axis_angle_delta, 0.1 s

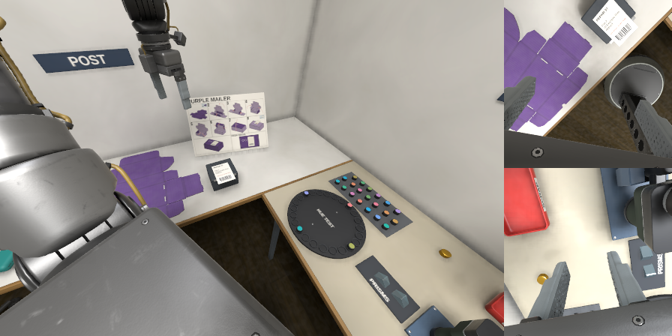R 495 -366 1045, 1 0 -100, -88 48 -1, 43. L 371 529 1269, 0 0 -100, 0 -100 0, 110. Base. Head 37 44. Camera 116 50 1464, 58 44 -69, 60 -80 0

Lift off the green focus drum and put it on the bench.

right position: -5.6 -0.8 2.2; rotation: 0.09 0.99 -0.08 0.7
left position: 0.0 0.0 0.0
base: 0.0 0.0 0.0
